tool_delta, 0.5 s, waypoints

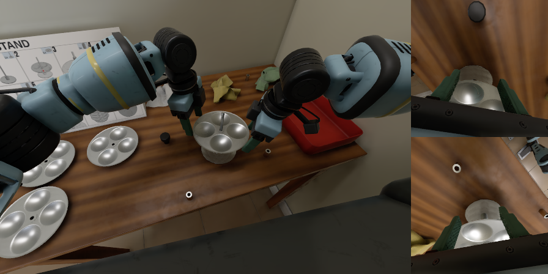R 125 366 271, -22 97 8, -33 1 -94, 70. L -34 363 325, 13 99 -4, 30 0 95, 70. Base. Camera 470, 0 80 60, 100 0 0

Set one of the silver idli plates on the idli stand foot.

R503500536500497499498 L496500536500497502499 B500500500
